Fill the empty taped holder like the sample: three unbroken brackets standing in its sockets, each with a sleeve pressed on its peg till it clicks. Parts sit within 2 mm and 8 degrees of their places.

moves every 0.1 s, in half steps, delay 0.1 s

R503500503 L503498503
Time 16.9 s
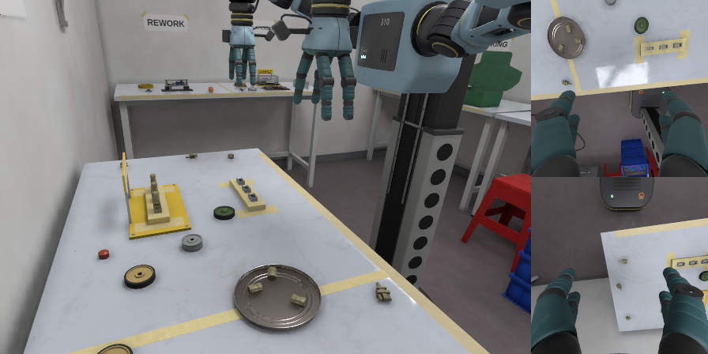C523 R485527490500600500525500403112t519434631i519566631m481566631r481434631e515463561 L526525391500600500475500597112t519566631i519434631m481434631r481566631e600481377

B502503501
B506512504
R500498500 L500500500 B512523507
B517534510
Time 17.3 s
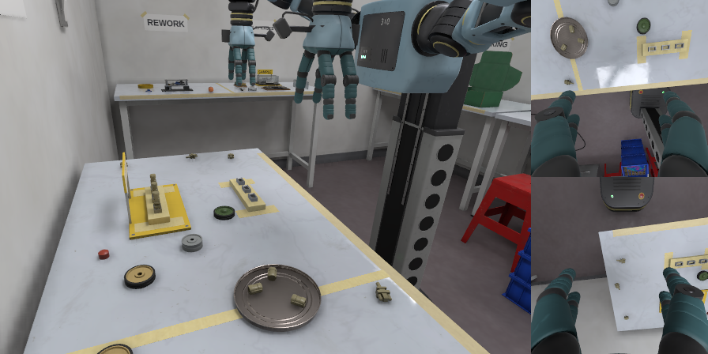C523 R484527485500600499526499403112t519434631i519566631m481566631r481434631e513463554 L526524387500600499473501596112t519566631i519434631m481434631r481566631e600481372

B522543514
B525550516
B527554517
B528556518
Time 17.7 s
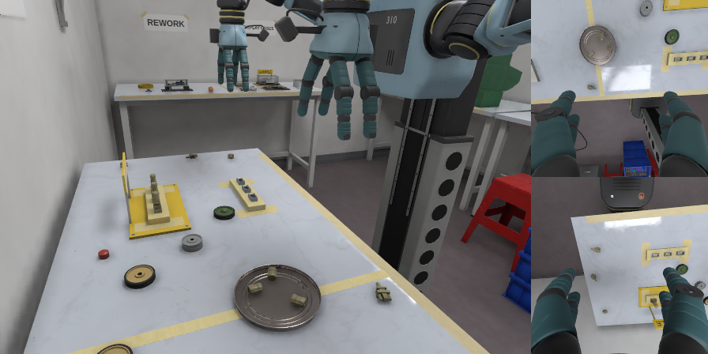C523 R480527454500600500531500405112t519434631i519566631m481566631r481434631e506463526 L526525358500600500469500595112t519566631i519434631m481434631r481566631e602481348

B527556518
B526552516
B523546514
B520539513
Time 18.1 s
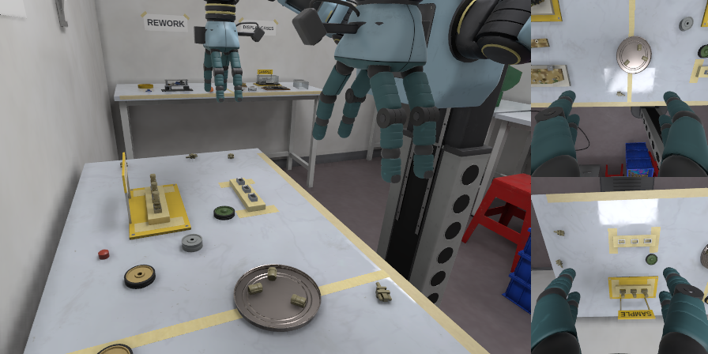C523 R478527422500600501535501406112t519434631i519566631m481566631r481434631e500463496 L529526328500600501464499593112t519566631i519434631m481434631r481566631e605481323

B515530510
B510518506
B504507502
hold
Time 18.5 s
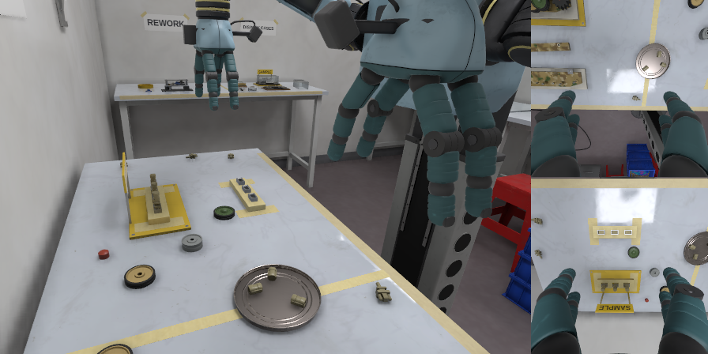C523 R477527409500600501537501407112t519434631i519566631m481566631r481434631e498463485 L531525317500600501462499593112t519566631i519434631m481434631r481566631e606481313

hold
hold
hold
hold
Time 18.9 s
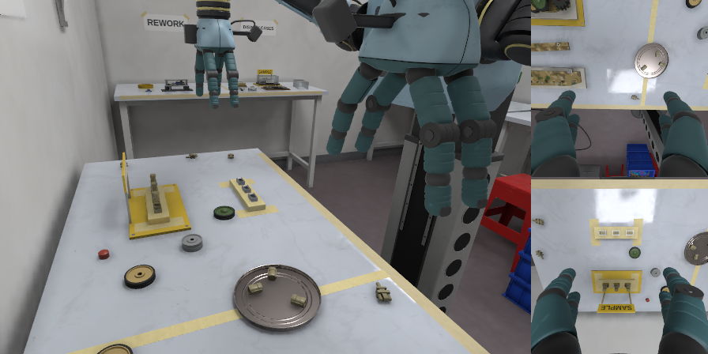C523 R477527411500600500537500407112t519434631i519566631m481566631r481434631e498463484 L531525318500600500462500593112t519566631i519434631m481434631r481566631e606481313

hold
hold
hold
hold
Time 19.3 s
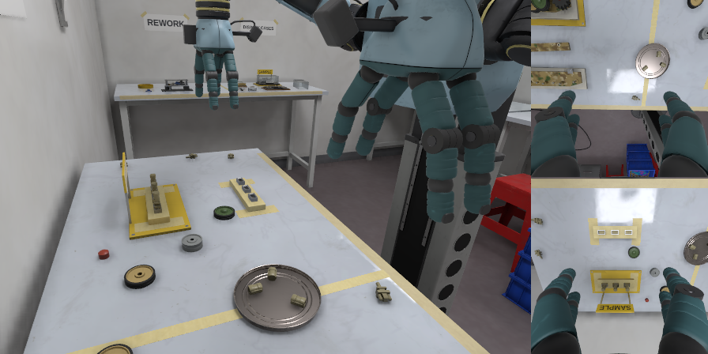C523 R477527411500600500537500407112t519434631i519566631m481566631r481434631e498463484 L531525318500600500462500593112t519566631i519434631m481434631r481566631e606481313

hold
hold
hold
hold
hold
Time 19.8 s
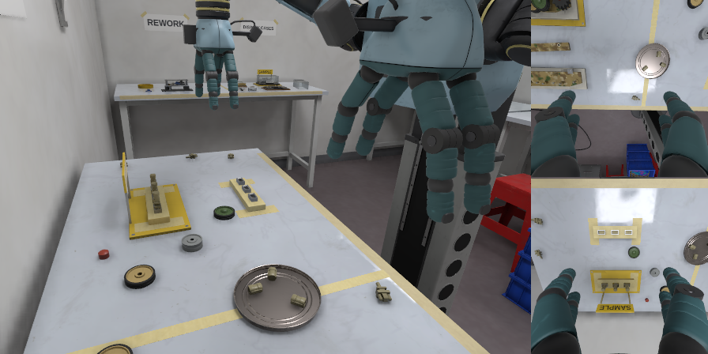C523 R477527411500600500537500407112t519434631i519566631m481566631r481434631e498463484 L531525318500600500462500593112t519566631i519434631m481434631r481566631e606481313

hold
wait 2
R500500506500490500500t500512500i500488500m500488500r500512500
R498500510502478499500
R494504521500462497500t500511500i500489500m500489500r500511500
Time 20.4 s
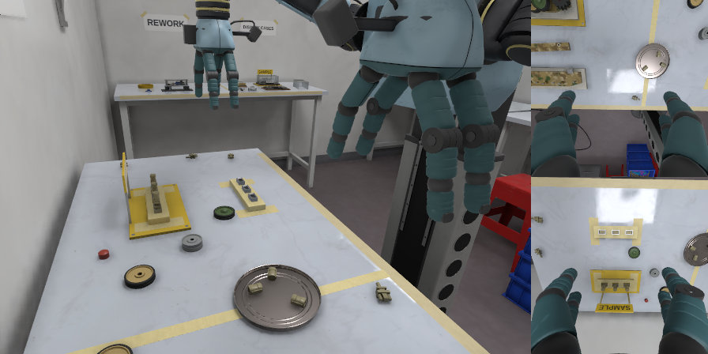C523 R477527411500600501542500409099t519443632i519558632m481558632r481442632e498463484 L531525318500600500462500593112t519566631i519434631m481434631r481566631e606481313

R489506530502448496500t500510499i500490499m500490499r500510499
R481512548502430496500t500511498i500490499m500490499r500510499
R474518562502416493500t500511495i500489497m500489497r500511497
R467522573502408493500t500514486i500488489m500488489r500512489
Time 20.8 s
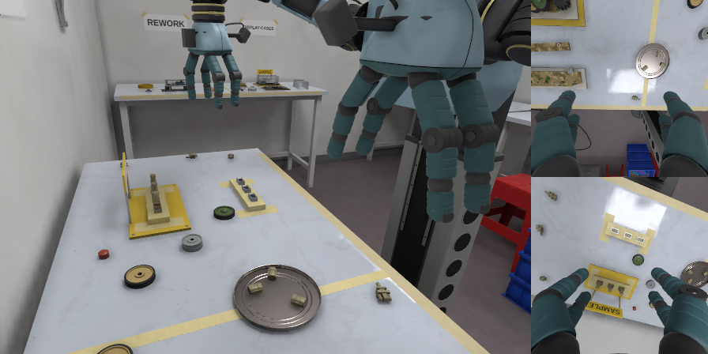C523 R474529418503600502574499433075t519456630i519546631m481546631r481454631e496467490 L531525318500600500462500593112t519566631i519434631m481434631r481566631e606481313

R465526577501404492500t500516483i500484484m500484484r500516484
R462528579499404493500t500513485i500485483m500485483r500515483
R461530581499406493500t500510490i500488487m500488487r500512487
R460530579498406491500t500503496i500492491m500492491r500508491
